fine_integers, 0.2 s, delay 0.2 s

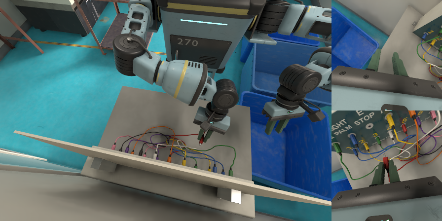R 493 76 189, 42 -9 -90, -20 -98 1, 13. L 420 326 215, 42 15 -89, 34 -94 0, 30. Base. Camera 675 -13 765, -42 -12 -90, -21 98 -3
49318,7580,18922,29999,-2975,6700,1258,42045,32556,21482,-29387,-5128,-6923,3025,0,0,0

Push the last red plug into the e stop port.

56229,7900,16283,30568,-271,6899,0,42069,32537,21485,-29389,-5128,-6926,3025,-5,1,1
